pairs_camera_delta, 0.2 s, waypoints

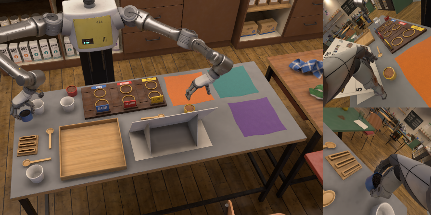R -722 38 1708, -4 68 74, -87 34 -36, 54, tips 13 14 134, 25 82 135, 7 86 136, -11 47 60. L 201 -78 1778, -3 67 74, 97 -17 19, 104, tips 9 10 133, 25 -112 135, 6 -113 135, -11 -113 131. Base. Camera 2231, 3 -67 -74

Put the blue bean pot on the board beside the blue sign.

R: position x=+42 y=-15 z=+1 rotation rx=+0.2 ry=-0.1 rz=+0.1 grip=-15 thumb thumb_x=+0 thumb_y=+15 thumb_z=-2 index index_x=+0 index_y=-5 index_z=-1 middle middle_x=+0 middle_y=-8 middle_z=-2 ring ring_x=+0 ring_y=-1 ring_z=+0 | L: position x=+0 y=+0 z=+0 rotation rx=+0.0 ry=-0.1 rz=+0.1 | base forward=+0 left=+0 turn_left=+0.0
